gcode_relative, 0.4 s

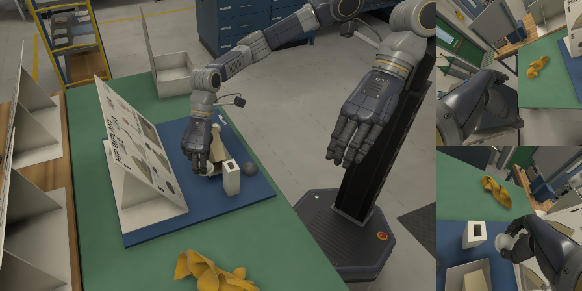R 660 -259 121, 1 1 -100, 87 48 1, 33, tips 15 22 124, 24 70 125, 6 70 125, -10 42 56, -22 41 51. L 586 84 365, 0 0 -100, -100 0 0, 96, tips 15 12 123, 21 -106 124, 4 -106 125, -13 -107 122, -28 -104 102. Base. Camera 1101 237 797, -52 -52 -67, -68 73 -3

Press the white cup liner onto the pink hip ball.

T1 G91 G1 X-39.6 Y-45.2 Z70.1 A0.0 B-0.4 C-8.9 S17.3
T1 M100 (thumb) 1.0 5.0 -1.5
T1 M100 (index) 0.2 -2.8 -1.0
T1 M100 (middle) 0.1 -2.1 -0.5
T1 M100 (ring) 0.3 1.4 -0.9
T2 G91 G1 X0.3 Y-0.2 Z-0.2
